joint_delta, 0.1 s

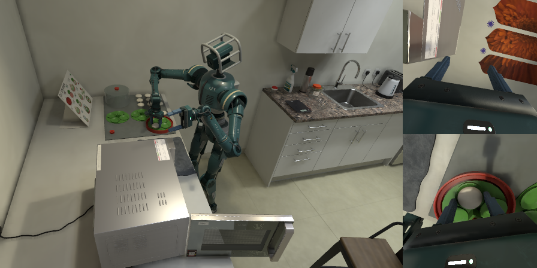R joints 82 48 -100 113 79 -78 38, 400 -188 948, -1 0 -100, 48 -88 0, 62. L joints 42 44 -12 125 23 -70 122, 560 291 1309, 100 -2 -9, 9 -2 100, 88. Torso joints 484. Base. Camera 1120 1242 2056, -51 -63 -59, -82 56 11

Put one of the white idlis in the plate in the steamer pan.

R504499492499500506501503 L497500500501499502500500 T501 B500500500
